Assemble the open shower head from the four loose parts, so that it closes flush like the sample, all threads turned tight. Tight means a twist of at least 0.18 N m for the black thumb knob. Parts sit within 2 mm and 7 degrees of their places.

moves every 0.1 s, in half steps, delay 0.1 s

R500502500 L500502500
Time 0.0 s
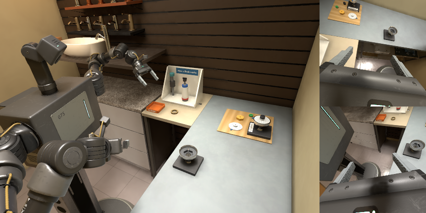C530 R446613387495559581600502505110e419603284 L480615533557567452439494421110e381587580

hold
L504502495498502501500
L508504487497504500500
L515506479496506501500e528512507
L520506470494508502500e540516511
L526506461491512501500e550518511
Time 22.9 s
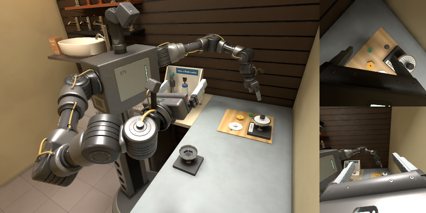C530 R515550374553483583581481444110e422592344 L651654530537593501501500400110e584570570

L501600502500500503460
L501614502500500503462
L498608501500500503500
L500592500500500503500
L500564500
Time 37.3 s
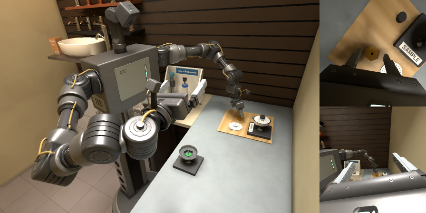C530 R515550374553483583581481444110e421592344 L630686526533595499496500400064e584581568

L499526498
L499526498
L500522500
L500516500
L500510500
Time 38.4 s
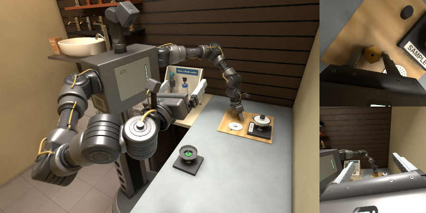C530 R515550374553483583581481444110e421592344 L630693525532595499496500400064e585584565

hold
L499502498500500500495
hold
L500500500500500500495
hold
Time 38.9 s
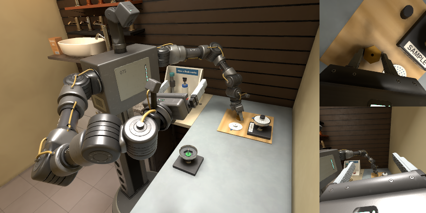C530 R515550374553483583581481444110e421592344 L630693525532595499496500400049e585584565

L500502500500500500495
hold
L500502500500500500495
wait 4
L500492500
L499480498
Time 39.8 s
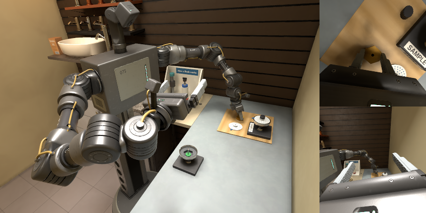C530 R515550374553483583581481444110e421592344 L630693525532595499496500400045e585584565

L498458497500502500500
L491438494501504502500
L478418484501510502500
L465408469502516503500
L449414453505526504500
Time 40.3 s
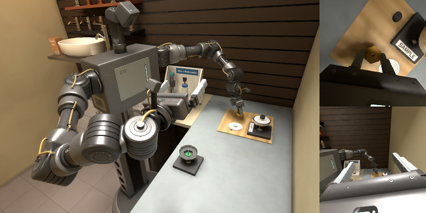C530 R515550374553483583581481444110e421592344 L628680524532595498493500400045e583579570

L436426440505534504500
Re500502500 L425442431507538502500e510472480
L420454427507540502500e517476465
L415466424506540501500e520476453
L411474422506540501500
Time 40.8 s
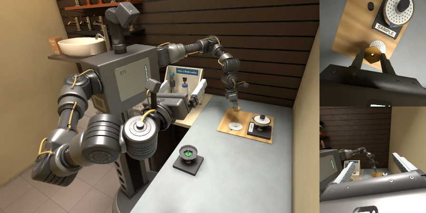C530 R515550374553483583581481444110e421592344 L612662509529595493466504406045e584572569

L411482422506540498500
L410486420506540498500
L410492420504540499500
L410496420503540500500e521482396
L410498420501540502500
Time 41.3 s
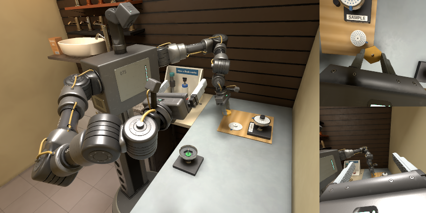C530 R515550374553483583581481444110e422592344 L590657490527595488436509423045e590568550

L410498420502540503500
L409502423501540504500
L411502422499540506500
L412504423499540506500e493498401
L413504425498540507500e487500403
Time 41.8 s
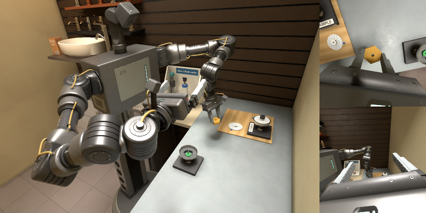C530 R515550374553483583581481444110e421592344 L567657470520596481414508450045e592567523

L413504425495540506500e485502415
L413504425495540506500
L414506426495538506500
L413506425492538506500
L413508425491534504500
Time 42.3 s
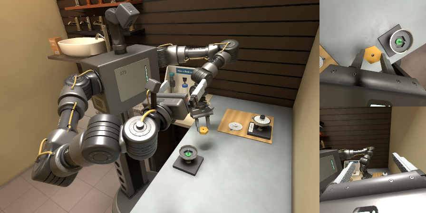C530 R515550374553483583581481444110e422592344 L546657451507596473402502482045e588568500

L414512426492528503500
L425514434496518501500e458516415
L440518448498510501500e461512429
L462522468498504501500e474514457
L485526489
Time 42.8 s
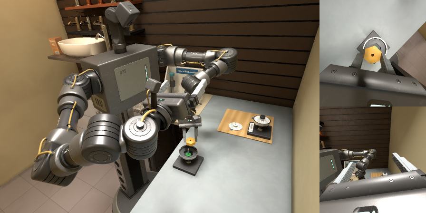C530 R515550374553483583581481444110e421591344 L526660434499595468400500503045e579573479

L499514498
hold
hold
hold
hold
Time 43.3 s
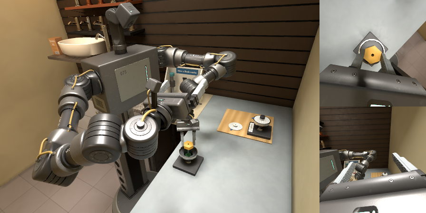C530 R515550374553483583581481444110e422592344 L525663432498595468400500503045e578576477

hold
L501508502
L501514502
L500516500
L500514500
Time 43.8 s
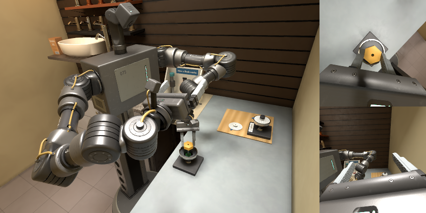C530 R515550374553483583581481444110e422592344 L524664432499595468400500503045e578577477

L500514500
L500514500
L500516500
L501520502
L500526503500502500500
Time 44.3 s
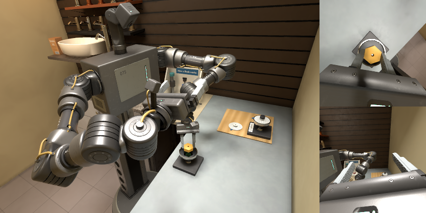C530 R515550374553483583581481444110e422592344 L524667432499595468400500503045e578580478

L498530501
L500528500
L500524500
L500518500
L500516500
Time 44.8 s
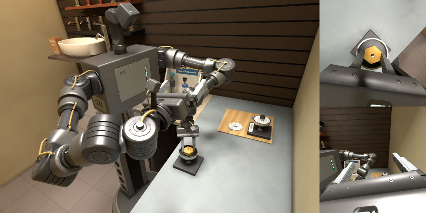C530 R515550374553483583581481444110e422592344 L524673432498595468400500504045e578586479

L500510500
L500510500
L500510500
L500510500
hold
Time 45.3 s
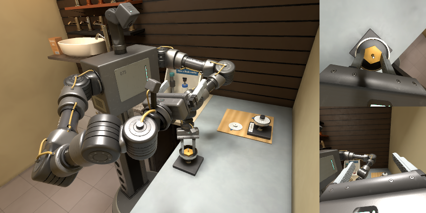C530 R515550374553483583581481444110e422592344 L524676432498595468400500504045e578588479

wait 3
L500504500500500500510
L500504500500500500507
hold
hold
L498496501
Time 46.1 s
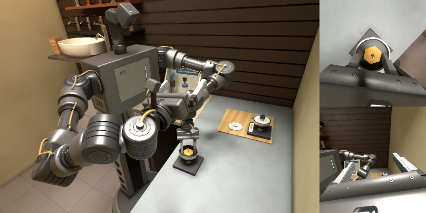C530 R515550374553483583581481444110e422592344 L524677432498595468400500504053e578589479

L498486501
L501468502
L505450504
L526444518502496499500
L555458544503490498500e534450550
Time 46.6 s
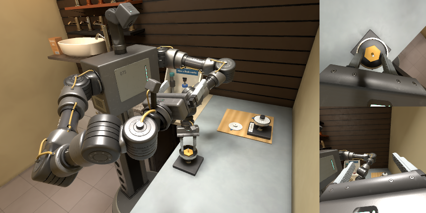C530 R515550374553483583581481444110e422592344 L525671432498595468400500504052e578584479

L580476566503480498495e544458577
L590488573505470496500
L590494573506464495500
L587498568508462494496
L587500568505460494500
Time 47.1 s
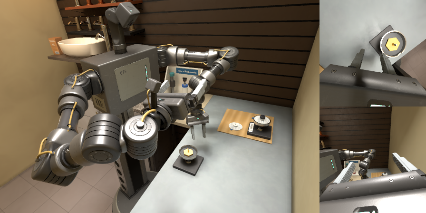C530 R515550374553483583581481444110e421592344 L541664445505595471401502488047e587574495

L584500568505460494500
L586500571502460493500e518486579
L589500571501460494500e515484585
L590502573500460497500
L590504573500460500500
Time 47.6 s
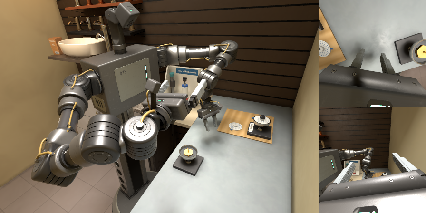C530 R515550374553483583581481444110e421592344 L562663462519596478411507456045e592571515

L590506573498460501500
L589508571496460501500
L589512571496460501500e488502603
L589516571497460502500
L589522571495460504500
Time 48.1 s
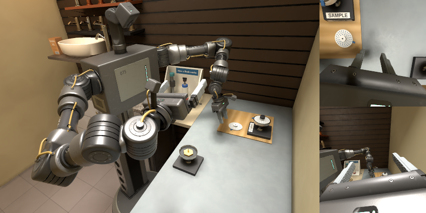C530 R515550374553483583581481444110e421592344 L587665482525596485434505425045e592572543

L588530570494460502500
L584544568494462499500
L578558562493466498500
L561568550495474496500e491522521
L538572532498484497500e498524504
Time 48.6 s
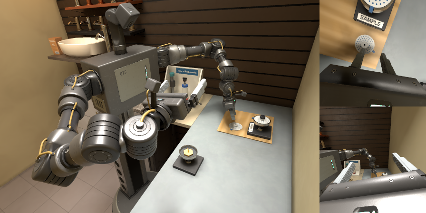C530 R515550374553483583581481444110e422592344 L608673499528595489462500407045e587577560

L519564513499492498500e503522490
L505548504
L500526500
hold
L498504501
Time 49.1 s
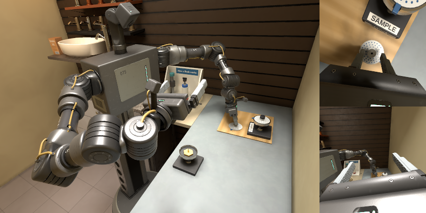C530 R515550374553483583581481444110e421592344 L614686504530595490470500405045e587582560

hold
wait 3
L499502498
hold
hold
hold
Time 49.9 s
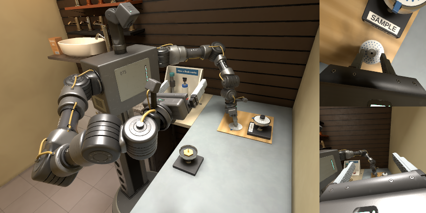C530 R515550374553483583581481444110e422592344 L614687504530595490470500405045e587582559

L500510500
L500520500
L500526500
L500526500
L500522503
L500516500
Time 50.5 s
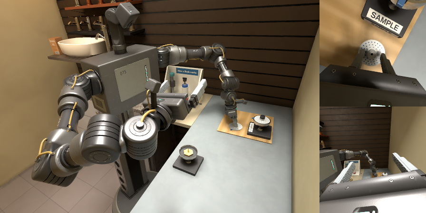C530 R515550374553483583581481444110e422592344 L614690504530595490470500405045e588584558

L500510500
L500506500
hold
hold
L498502501500500500495
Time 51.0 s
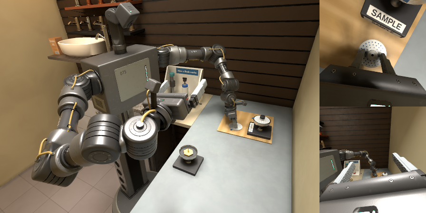C530 R515550374553483583581481444110e421592344 L614693504530595490470500405045e588586557

hold
L500502500500500500495
L500502500500500500495
hold
L500502500500500500495
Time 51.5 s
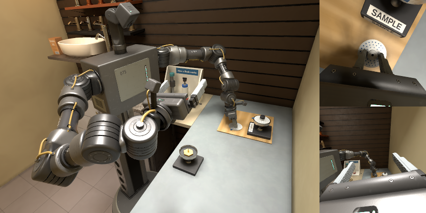C530 R515550374553483583581481444110e422592344 L614693504530595490470500405035e588586557

hold
L500502500500500500495
hold
L499502498500500500495
hold
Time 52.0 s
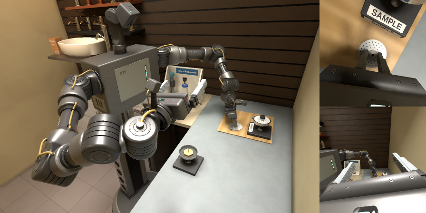C530 R515550374553483583581481444110e422592344 L614693504530595490470500405027e588586557

hold
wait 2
L500492500
L500480500
L497458500500502500500
L493440498500504500500
